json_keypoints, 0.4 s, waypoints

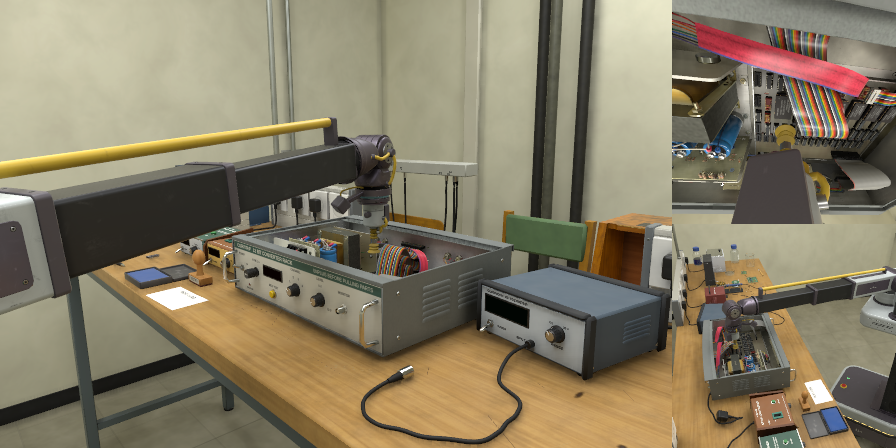R 513 833 89, 0 0 -100, 91 -42 0, 40. Camera 550 -144 337, -11 98 -19, 99 11 -3
{"arm": {"points": [513.1, 833.1, 208.7, 486.1, 845.8, 88.6, 540.6, 820.8, 88.7]}}

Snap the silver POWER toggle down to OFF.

{"arm": {"points": [444.4, 820.5, 263.5, 420.5, 833.1, 142.8, 478.5, 817.8, 144.7]}}
